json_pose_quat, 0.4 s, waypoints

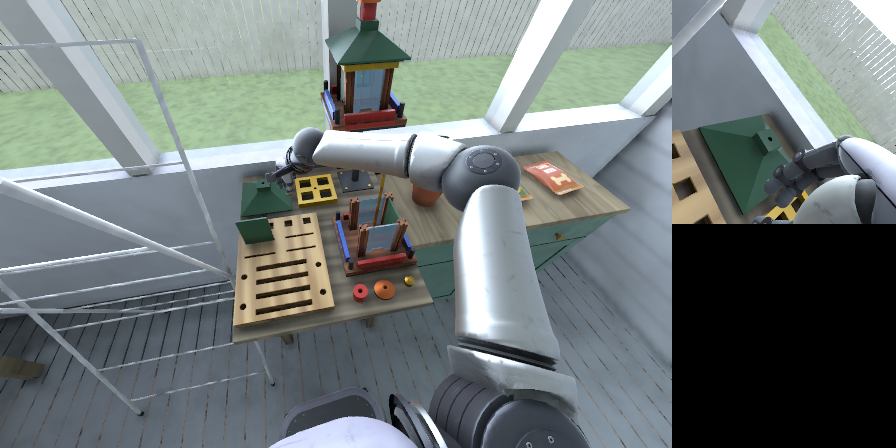R 625 -21 996, -1 14 -99, 96 27 3, 16, tips 13 25 104, 20 54 105, 5 54 105, -8 34 55. Base. Head -15 51. Camera 125 -22 1440, 61 -17 -78, -27 -96 0
{"arm": {"position": [0.625, -0.021, 0.996], "rotation": [0.048, -0.602, -0.795, -0.055], "gripper": 0.016, "thumb": [0.013, 0.025, 0.104], "index": [0.020, 0.054, 0.105], "middle": [0.005, 0.054, 0.105], "ring": [-0.008, 0.034, 0.055]}, "base": [0.000, 0.000, 0.000], "head": [-0.269, 0.890]}

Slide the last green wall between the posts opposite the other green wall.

{"arm": {"position": [0.605, 0.083, 0.953], "rotation": [0.059, -0.728, -0.680, -0.064], "gripper": 0.017, "thumb": [0.013, 0.024, 0.104]}}
